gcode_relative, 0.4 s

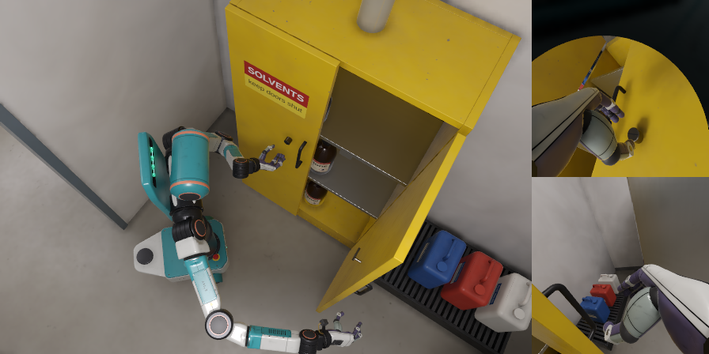R 586 -606 1007, 57 59 -57, 72 -69 0, 60, tips 15 11 122, 21 85 123, 4 85 123, -12 85 120, -28 87 105. L 451 163 1002, 71 70 0, -43 44 79, 43, tips 15 -19 122, 21 -76 123, 4 -76 123, -13 -77 120, -28 -79 107. Camera 224 -640 2613, 9 39 -92, 98 -19 1

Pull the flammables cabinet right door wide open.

T1 G91 G1 X-1.1 Y-0.2 Z-0.4 A0.0 B0.0 C0.0 S59.8
T2 G91 G1 X3.5 Y-19.5 Z2.1 A-1.2 B-2.4 C-4.5 S42.7
